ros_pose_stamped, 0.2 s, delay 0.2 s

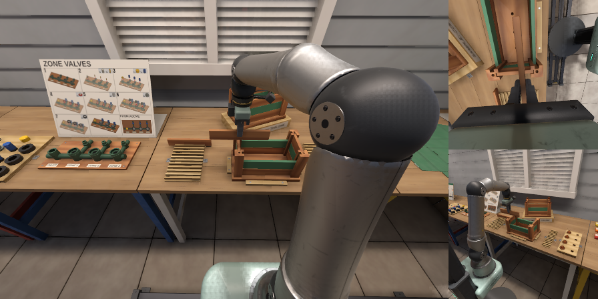R 506 97 1050, 0 0 -100, -100 0 0, 10. Base. Camera 14 151 1446, 71 1 -71, 1 -100 0
pose: {position: {x: 0.5060, y: 0.0971, z: 1.0496}, orientation: {x: -0.705, y: 0.709, z: 0.000, w: 0.002}}
gripper: {position: 0.0099}
base: {forward: 0.0000, left: 0.0000, turn_left: 0.000}

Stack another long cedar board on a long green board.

pose: {position: {x: 0.4729, y: -0.0064, z: 1.0548}, orientation: {x: -0.705, y: 0.709, z: 0.000, w: 0.000}}
gripper: {position: 0.0000}
